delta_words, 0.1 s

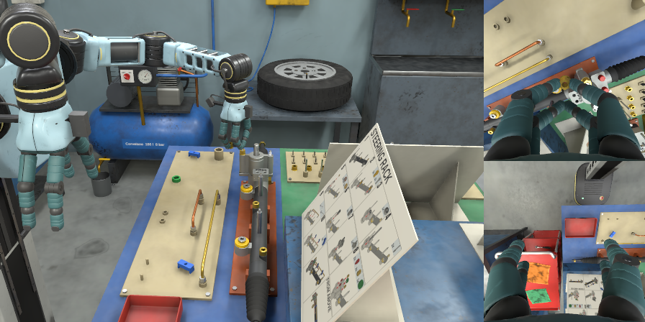R -252 346 548, 0 100 0, 6 0 100, 112, tips 19 -66 131, 19 66 131, -19 66 131, -19 -66 131. L -18 572 1164, -1 100 0, 49 0 87, 9, tips 19 13 130, 19 -12 131, -19 -5 128, -19 6 128. Base. Camera 757, 0 47 88, 100 0 0

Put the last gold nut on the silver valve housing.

R right 0 L right 33 up 10 away 14 ccw 23 close 9t500484493i500525487m500517490r500484490 B500500500
